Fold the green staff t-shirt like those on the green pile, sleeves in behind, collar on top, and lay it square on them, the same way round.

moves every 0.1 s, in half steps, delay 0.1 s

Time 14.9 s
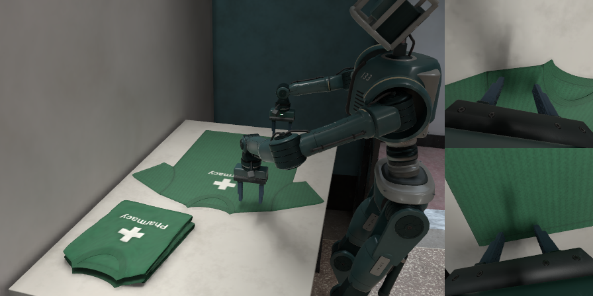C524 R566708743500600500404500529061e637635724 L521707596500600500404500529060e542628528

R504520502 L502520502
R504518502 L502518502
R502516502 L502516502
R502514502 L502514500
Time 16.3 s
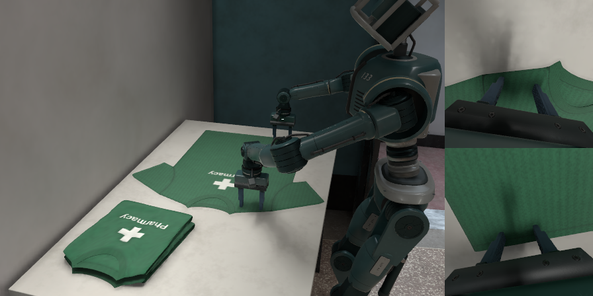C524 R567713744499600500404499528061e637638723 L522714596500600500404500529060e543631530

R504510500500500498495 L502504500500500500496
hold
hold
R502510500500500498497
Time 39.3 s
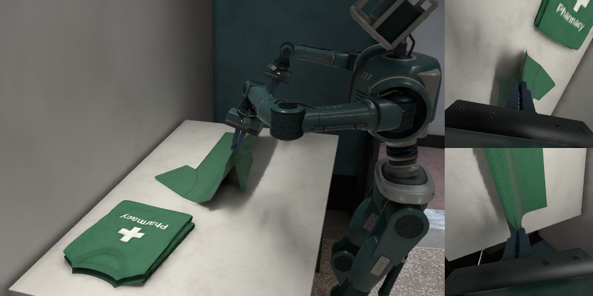C524 R554659749472596509408471527004e642618729 L508660600472596509408470527004e539605523

R530528490500500502500 L530528490
R530528490502500502500 L530528490500500502500
R530528492 L528530490500500502500
R532528492500502504500 L528530490502500504500
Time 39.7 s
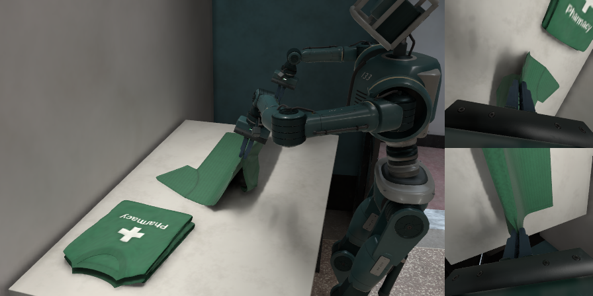C524 R560666747470595509409469527004e651607730 L515666598470595509409469527004e540608520

R530530492 L530528490
R530530490500500502500 L530528490500500502500
R530530492502500502500 L528530490500500502500
R530528492502500502500 L528532490
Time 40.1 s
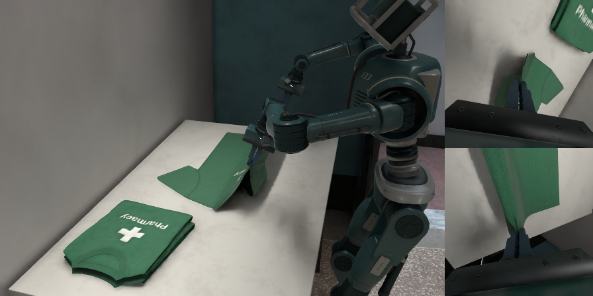C524 R568673745468594510410467527004e655593728 L522674596468594510410466527004e541612517

R530528490500500504500 L528530490502500504500
R530530492 L528530490
R530530492500500502500 L528528490
R530528490502500502500 L530528490500500502500
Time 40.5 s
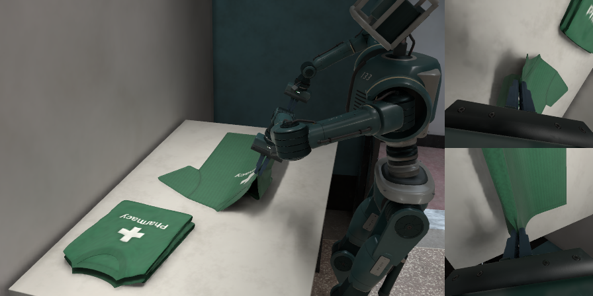C524 R573679743466594510411465527004e656589727 L528680595466594510410465527004e542615515

R530528490 L530528490500500504500
R530528492500500502500 L530528490e502510498
R530528490500500502500 L530528490500500502500
R530528490502500502500 L528528492502500502500
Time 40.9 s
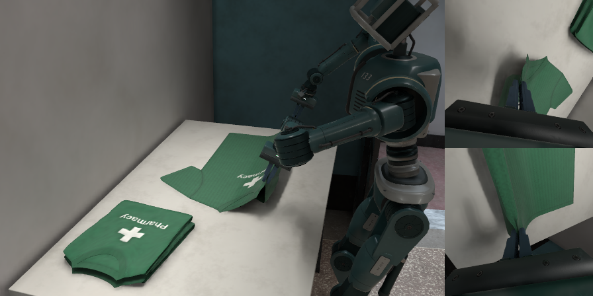C524 R580686741465593510411463527004e656586726 L534686592465593510411463527004e543619514

R530528490502500502500 L530530490
R530528492500500504500 L530528490500500502500
R530528492 L530528490500500504500
R530528490500500502500 L530528490
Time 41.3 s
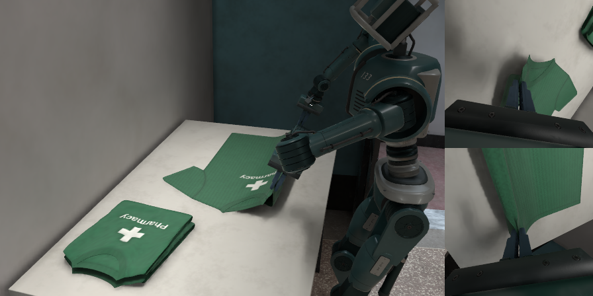C524 R587693739463592511412461527004e656585726 L542693590463592511412462527004e545625514

R530528490502500502500 L530528490500500502500
R530526492502500502500 L530528490500500502500
R530528492 L530528490
R530528490500500502500 L530528490502500502500
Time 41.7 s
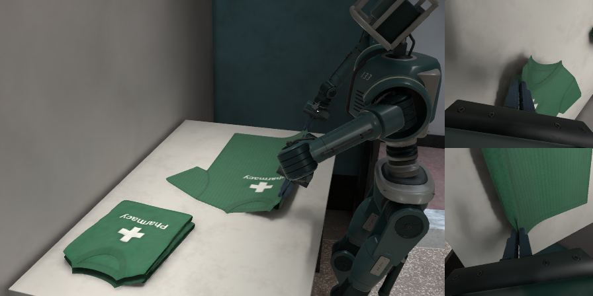C524 R593698737462592512412460526004e658587726 L548699589462592511412460527004e546629514

R528526490 L528526492502500504500
R524522490500500502500 L526524492
R522520492 L522520492
R520518494 L518518492
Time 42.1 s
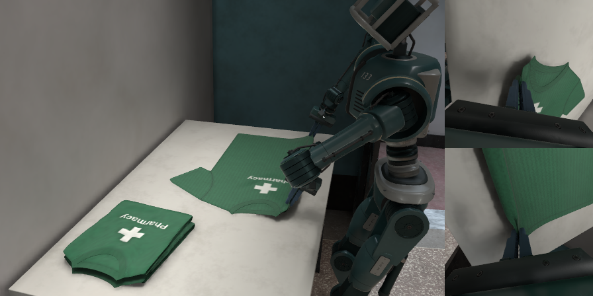C524 R600705735460591512413459526004e662591726 L554705587460591512413459526004e549635514

R518516496502500502500 L516516494500500502500
R514512496 L512512496
R510508498 L510508496
R506506498 L508506498
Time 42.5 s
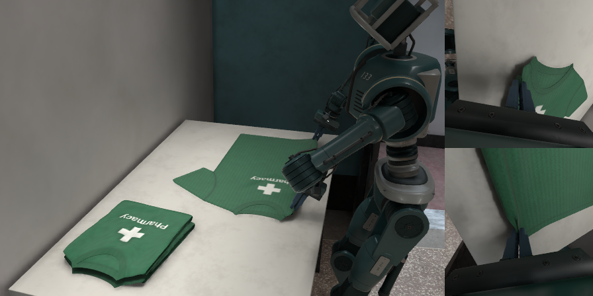C524 R603708734459591512413458526004e664593726 L557708586460591512413458526004e550637514

R504504500 L504504498
hold
L500500500
hold
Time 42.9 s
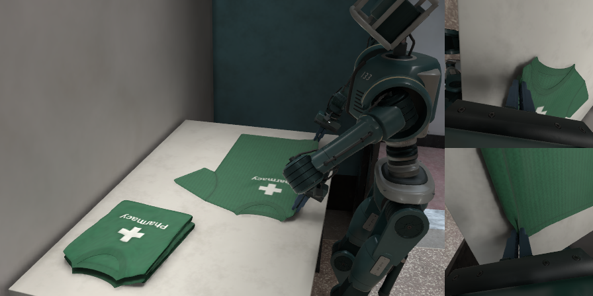C524 R604709734460591512413458526004e664594726 L559709585460591512413458526004e550638514

R500500500
L500500500
hold
hold
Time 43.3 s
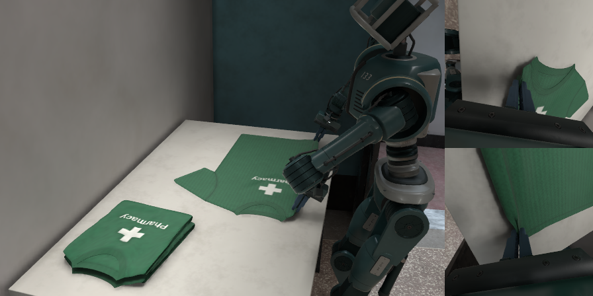C524 R604709734460591512413458526004e664594726 L559709585460591512413458526004e550638514

hold
hold
R500500500500500500520 L500500500500500500520
hold
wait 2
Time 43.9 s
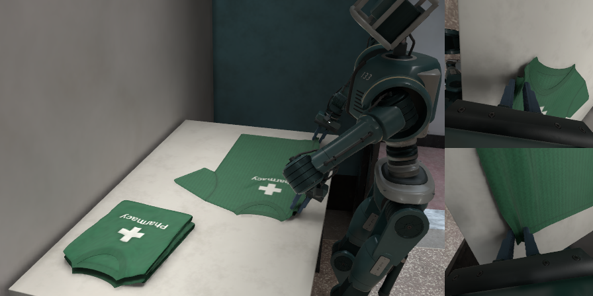C524 R604709734460591512413458526024e664594726 L559709585460591512413458527023e550638514

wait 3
R502498500 L502496500
R502496500 L506492498
R504494500 L510486496
R506492498 L512480496
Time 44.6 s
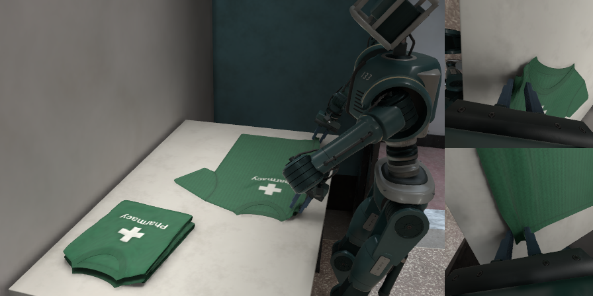C524 R604708734460591513413458526024e664594725 L559708585460591512413458526024e550638514

R508490496 L512472496
R508486496 L512464498500500500503e492486504
R508482498 L504452500e488476502
R508482498 L494446502498500496504e486468500
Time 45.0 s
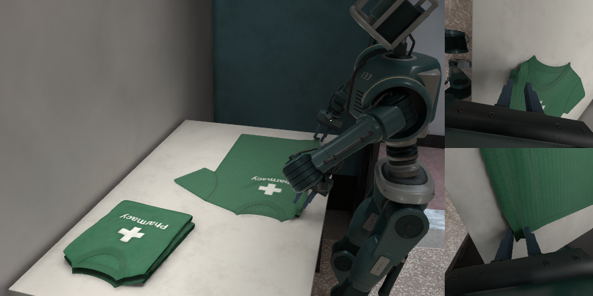C524 R606706733460591513413458526024e666591725 L562702585460591512413458526028e549636514

R506480498 L486456504498500494500
R506480498 L480470506498500492505
R502480500 L470482510498500492500
R500480500 L462490511496500490505
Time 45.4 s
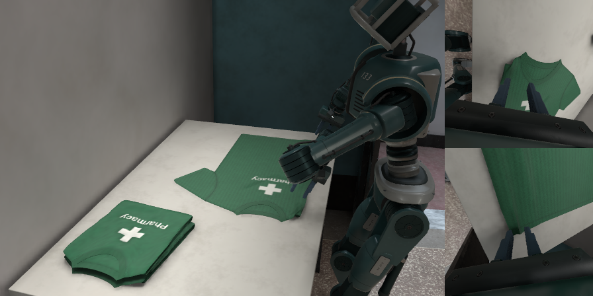C524 R608701733460591512413458526024e667586723 L559692586464593511411463527037e546628513

R498478502498500498500 L454494513496500490500
R496478502498500498504 L448496517498500490504
R492480502500500498500 L442498519498500490500
R490480502500500498500 L438498519496500492504
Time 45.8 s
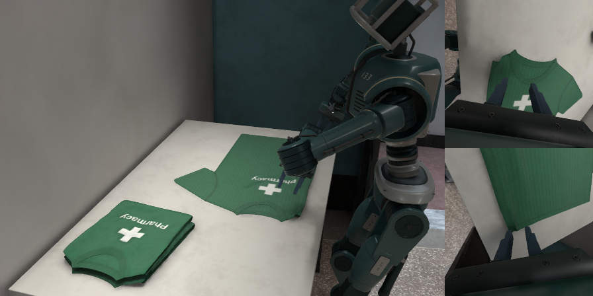C524 R607697733461591512413459526028e665581722 L549691588471595509409469528046e545625513

R492480504498500496500 L438498519496500492500
R492482504498500496504 L440498519498500490500
R490484504500500496500 L442498517498500490500
R490486504498500494504 L446500517498500492503
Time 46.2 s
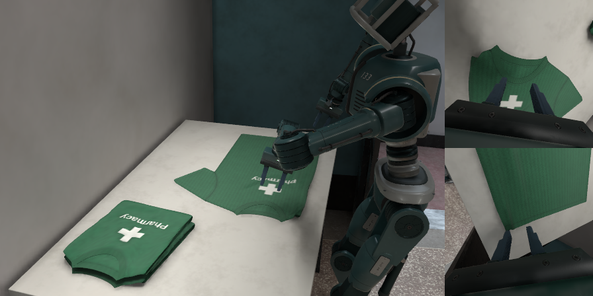C524 R605693733463592511412461527032e659575722 L536690592478597507407477528050e543622516

R490488504498500492500 L448502517498500492500
R488488506498500492503 L448506515496500492500
R486486506498500494500 L448506515496500492500
R486488506498500494504 L448506515498500492500
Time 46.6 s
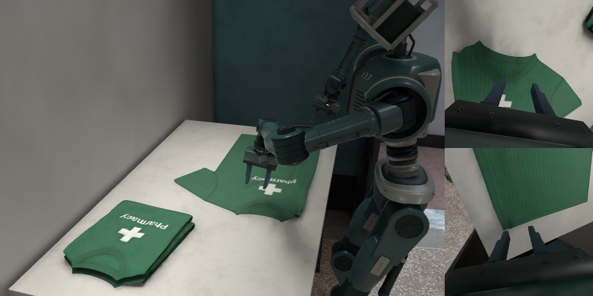C524 R603690734468594510410467527039e649569721 L524691596485599504405484529053e542621521

R484488508498502492500 L448508515498500492500
R482490506498500492505 L450510517498500492503
R480490506498500494500 L450512517498500492500
R480492508498500494504e412484473 L452512515498500492500
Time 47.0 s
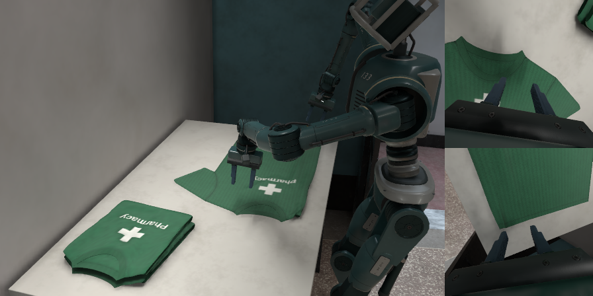C524 R598687735474596508408473528048e630562717 L511693600493600502405492529056e540622531

R482492506496500494500e412488471 L456512513498500492500
R482494504498500494500 L460512511498500494500
R486496504498500494500 L468510510498500496500
R490498504498500496503 L476508508
